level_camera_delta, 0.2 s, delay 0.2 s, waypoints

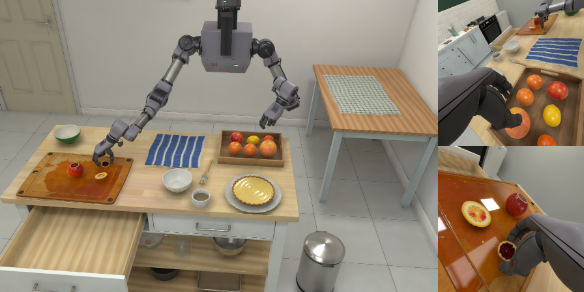R -584 1276 1598, 0 100 0, -94 0 -33, 46, tips 15 14 125, 23 76 126, 5 75 125, -12 41 59, -27 39 54. L 275 1094 1733, -12 96 25, 67 -11 74, 44, tips 15 -17 124, 23 -76 125, 5 -76 125, -11 -40 66, -27 -38 60. Base. Camera 1452, 1 58 81, 100 -2 0

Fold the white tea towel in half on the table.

R500500499500500501513t500495500i501508500m500508500r500499504l500499503 L500500500500500500501t500500500i500500500m500500500r500500499l500500499 B500500500
